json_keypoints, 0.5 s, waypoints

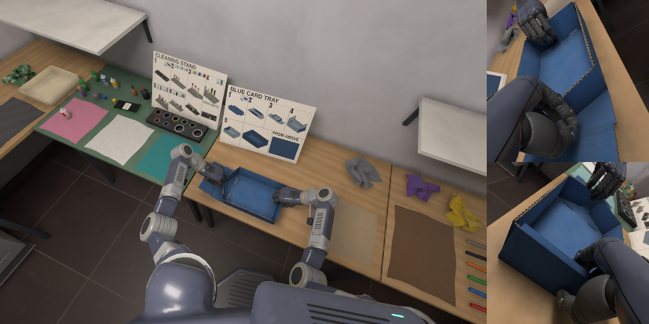R 486 -17 25, 3 15 -99, 14 98 16, 11, tips 16 38 122, 20 64 124, 4 64 124, -13 64 121, -27 63 109. L 504 290 47, 0 -9 -100, -2 100 -9, 0, tips 15 -44 122, 21 -53 124, 4 -53 124, -12 -56 122, -27 -59 109. Base. Camera 96 121 1004, 50 7 -86, 21 -98 5
{"right": {"points": [483.1, -35.2, 143.4, 484.4, -31.7, 22.5, 488.5, -1.6, 27.3], "thumb": [15.8, 38.3, 121.6], "index": [19.7, 64.0, 124.5], "middle": [4.1, 64.0, 124.4], "ring": [-12.8, 63.5, 120.9], "little": [-27.3, 62.9, 109.2]}, "left": {"points": [504.5, 300.6, 166.7, 503.9, 299.8, 46.3, 504.2, 279.9, 48.1], "thumb": [15.2, -43.6, 121.8], "index": [20.8, -52.9, 124.4], "middle": [4.3, -52.7, 123.8], "ring": [-12.4, -56.3, 121.6], "little": [-27.0, -58.6, 109.2]}, "base": [0.0, 0.0, 0.000]}

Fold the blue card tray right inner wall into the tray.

{"right": {"points": [483.0, -35.4, 140.7, 484.7, -26.7, 20.6, 487.4, -6.9, 23.8], "thumb": [15.8, 59.3, 112.6], "index": [19.8, 46.6, 118.1], "middle": [4.0, 56.2, 120.8], "ring": [-12.3, 61.4, 120.2], "little": [-28.2, 61.9, 109.2]}, "left": {"points": [505.2, 300.0, 167.0, 504.6, 300.9, 46.4, 505.0, 277.6, 48.5], "thumb": [15.1, -38.2, 124.5], "index": [20.7, -56.1, 125.5], "middle": [4.3, -55.4, 125.7], "ring": [-12.4, -57.0, 121.6], "little": [-27.0, -58.5, 109.2]}, "base": [0.0, -0.1, 0.000]}
